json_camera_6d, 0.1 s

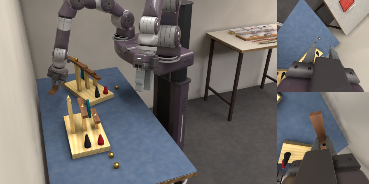R -450 -31 1542, -27 72 65, -95 -31 -4, 23. L 19 -17 1039, -9 98 18, -55 10 -83, 46. Base. Camera 845, -1 -88 -48
{"right": {"position": [-0.450, -0.031, 1.542], "rotation": [-0.168, 0.624, -0.763, -0.949, -0.311, -0.045], "gripper": 0.023}, "left": {"position": [0.019, -0.017, 1.039], "rotation": [0.829, 0.173, -0.531, -0.551, 0.096, -0.829], "gripper": 0.046}, "base": [0.000, 0.000, 0.000]}

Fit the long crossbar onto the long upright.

{"right": {"position": [-0.445, -0.039, 1.520], "rotation": [-0.396, 0.532, -0.748, -0.885, -0.437, 0.158], "gripper": 0.000}, "left": {"position": [0.019, -0.017, 1.039], "rotation": [0.830, 0.174, -0.530, -0.550, 0.095, -0.829], "gripper": 0.046}, "base": [0.000, 0.000, 0.000]}
